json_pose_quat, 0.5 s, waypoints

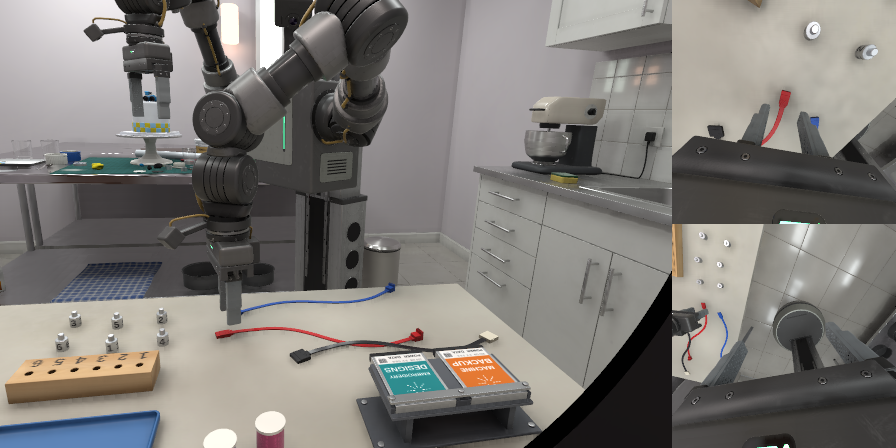R 454 57 1136, 0 0 -100, 0 -100 0, 110. L 486 379 843, 0 0 -100, -33 -94 0, 40. Camera 804 904 1148, -70 -66 -26, -70 72 4
{"right": {"position": [0.454, 0.057, 1.136], "rotation": [0.000, 1.000, 0.000, 0.000], "gripper": 0.110}, "left": {"position": [0.486, 0.379, 0.843], "rotation": [0.002, 0.986, -0.168, 0.000], "gripper": 0.040}}

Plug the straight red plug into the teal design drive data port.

{"left": {"position": [0.486, 0.381, 0.827], "rotation": [0.002, 0.985, -0.172, 0.000], "gripper": 0.030}}
